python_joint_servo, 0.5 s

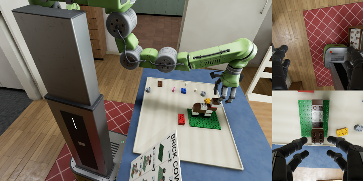R joints 88 16 66 33 116 152 16, 99 -708 1027, 0 0 -100, 98 22 0, 43, tips 18 -30 146, 18 30 146, -18 29 147, -18 -30 147. L joints 22 -10 88 33 122 145 -170, 490 358 997, 0 0 -100, 0 -100 0, 126, tips 18 74 147, 18 -74 147, -18 -74 147, -18 74 147. Torso joints 743. Base. Camera -614 -493 1580, 72 23 -65, 32 -95 1
right.servo_j([1.535, 0.273, 1.158, 0.568, 2.030, 2.654, 0.272])
right.gripper.move(0.043)
right.move_thumb(0.018, -0.030, 0.146)
right.move_index(0.018, 0.030, 0.146)
right.move_middle(-0.018, 0.029, 0.147)
right.move_ring(-0.018, -0.030, 0.147)
left.servo_j([0.375, -0.177, 1.542, 0.581, 2.128, 2.537, -2.960])
left.gripper.move(0.126)
left.move_thumb(0.018, 0.074, 0.147)
left.move_index(0.018, -0.074, 0.147)
left.move_middle(-0.018, -0.074, 0.147)
left.move_ring(-0.018, 0.074, 0.147)
torso.move(0.743)
base.move(0.000, 0.000, 0.000)

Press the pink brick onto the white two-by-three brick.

right.servo_j([1.497, 0.266, 1.158, 0.576, 2.027, 2.661, 0.284])
right.move_thumb(0.018, -0.029, 0.146)
right.move_index(0.018, 0.030, 0.147)
right.move_middle(-0.018, 0.030, 0.147)
left.servo_j([0.376, -0.182, 1.546, 0.583, 2.127, 2.538, -2.961])
base.move(-0.004, 0.000, -0.017)
